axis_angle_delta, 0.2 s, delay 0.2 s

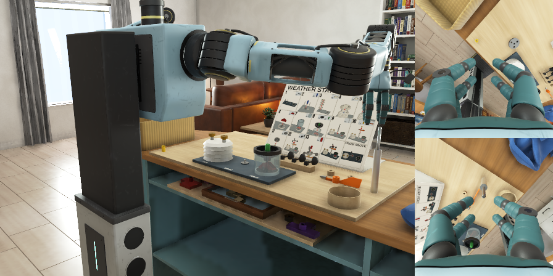R 500 -409 1092, 0 0 -100, -86 -50 0, 33, tips 19 -25 131, 19 24 131, -19 24 131, -19 -24 131. L 369 355 1190, 0 0 -100, 73 -68 0, 27, tips 19 22 131, 19 -21 131, -19 -22 131, -19 22 131. Base. Camera -542 -847 1292, 66 71 -23, 73 -68 -2

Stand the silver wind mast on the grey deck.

right position: 0.1 0.1 -6.4; gripper: 3.3; thumb: 0.0 -0.1 0.0; index: 0.0 0.1 0.0; middle: 0.0 -0.1 0.0; ring: 0.0 0.0 0.1
left position: 0.0 0.0 0.0; gripper: 2.8; thumb: 0.0 0.0 0.0; index: 0.0 0.0 0.0; middle: 0.0 0.0 0.0; ring: 0.0 0.0 0.0
base: 0.0 0.0 0.0
